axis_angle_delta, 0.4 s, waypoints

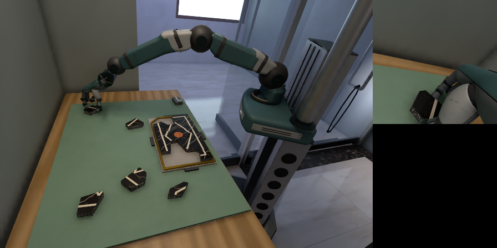R 811 200 34, 1 22 -98, 100 -6 0, 26, tips 15 17 124, 15 73 125, 7 43 71. Base. Camera 261 866 515, 13 -82 -56, -97 -23 11

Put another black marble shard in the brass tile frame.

position: -0.1 -0.1 0.0; rotation: 0.65 -0.11 -0.75 11.2; gripper: 1.1; thumb: 0.1 1.0 -0.1; index: 0.1 -1.1 -0.2; middle: 0.0 0.0 -0.4
base: 0.0 0.0 0.0
